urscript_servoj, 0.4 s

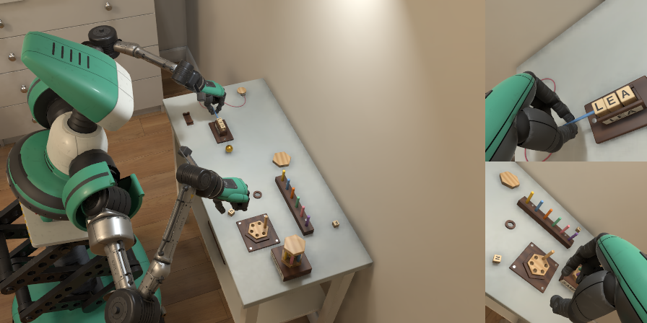R joints 149 104 -88 138 92 -93 33, 399 -342 193, 0 -1 -100, 100 0 0, 17, tips 15 25 124, 16 69 125, 6 44 74, -10 40 66, -22 39 60. L joints 104 53 -81 118 55 -79 66, 580 142 43, 0 0 -100, -100 0 0, 0, tips 15 -40 124, 16 -54 126, 6 -44 67, -10 -41 59, -22 -41 53. Torso joints 93. Base. Camera 27 -1034 1298, 32 56 -76, 89 -45 4
servoj([2.5928, 1.8167, -1.5314, 2.4026, 1.6070, -1.6225, 0.5803]) # right
rq_move(211) # right
set_thumb([0.015, 0.025, 0.124]) # right
set_index([0.016, 0.069, 0.125]) # right
set_middle([0.006, 0.044, 0.074]) # right
set_ring([-0.010, 0.040, 0.066]) # right
set_little([-0.022, 0.039, 0.060]) # right
servoj([1.8176, 0.9295, -1.4205, 2.0535, 0.9595, -1.3758, 1.1496]) # left
rq_move(255) # left
set_thumb([0.015, -0.040, 0.124]) # left
set_index([0.016, -0.054, 0.126]) # left
set_middle([0.006, -0.044, 0.067]) # left
set_ring([-0.010, -0.041, 0.059]) # left
set_little([-0.022, -0.041, 0.053]) # left
set_torso([0.093])
set_base([0.000, 0.000, 0.0000])

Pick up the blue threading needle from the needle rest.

servoj([2.5915, 1.8170, -1.5330, 2.4031, 1.6056, -1.6209, 0.5804]) # right
rq_move(212) # right
set_thumb([0.015, 0.025, 0.125]) # right
set_index([0.015, 0.068, 0.125]) # right
servoj([1.8366, 0.8755, -1.4443, 2.0433, 0.9517, -1.3941, 1.1928]) # left
set_thumb([0.016, -0.045, 0.122]) # left
set_index([0.017, -0.050, 0.124]) # left
set_middle([0.006, -0.044, 0.066]) # left
set_ring([-0.011, -0.042, 0.059]) # left
set_little([-0.021, -0.040, 0.053]) # left
set_base([0.000, 0.000, 0.0001])
